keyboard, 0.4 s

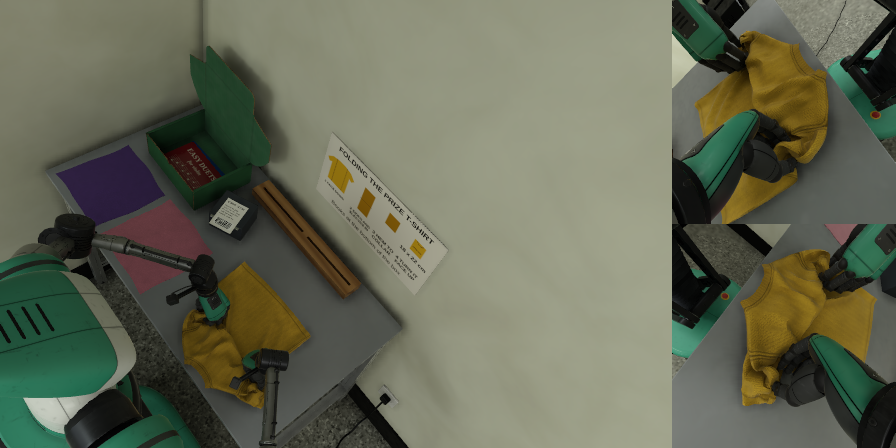R 76 1511 445, 23 92 -31, -54 39 75, 19, tips 15 30 125, 21 64 125, 4 64 125, -13 65 122, -28 67 109. L -96 1507 637, -27 93 26, -67 -38 64, 22, tips 15 -29 125, 21 -66 126, 4 -66 125, -13 -65 122, -27 -67 109. Base. Camera 1534, 16 82 54, 98 -19 0

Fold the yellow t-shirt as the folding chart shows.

R> d6 r31 i4 e4 j3 z10 thumb 0 -4 0 index 0 4 0 middle 0 4 0 ring 0 4 0 little 0 3 0 L> r31 w7 k3 q3 l4 z10 thumb 0 4 0 index 0 -2 0 middle 0 -3 0 ring 0 -4 0 little 0 -4 0
